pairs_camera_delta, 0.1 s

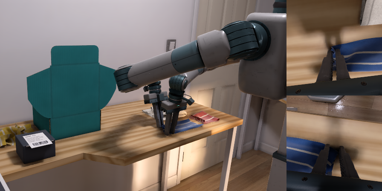R 129 178 1352, -12 92 37, -79 14 -60, 26. L 87 150 1420, 15 99 2, 76 -13 63, 8. Base. Camera 547, 6 -96 -27

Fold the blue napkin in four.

R: position x=+3 y=+2 z=+4 rotation rx=-0.1 ry=+0.0 rz=-0.2 grip=-2 | L: position x=+0 y=+0 z=+0 grip=-4 | base forward=+0 left=+0 turn_left=+0.0
